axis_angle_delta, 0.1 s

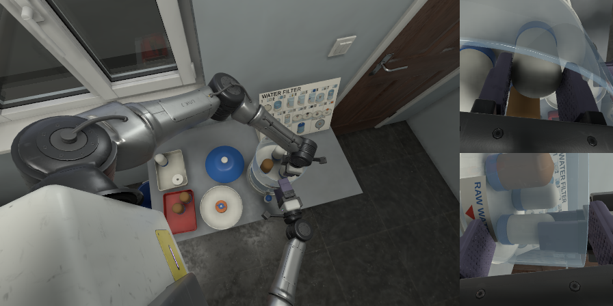R 445 85 1033, 27 95 -17, 5 17 98, 94. L 521 135 1031, 0 -1 -100, -65 -76 0, 46. Base. Head 60 69. Camera 188 48 1819, 18 31 -93, 87 -50 0

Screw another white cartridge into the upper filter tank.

right position: -0.2 -0.2 -0.5; rotation: -1.00 0.04 -0.07 1.1
left position: -0.1 0.0 -0.2; rotation: 0.35 -0.22 -0.91 1.2; gripper: 6.0
base: 0.0 0.0 0.0
head: -0.1 0.0
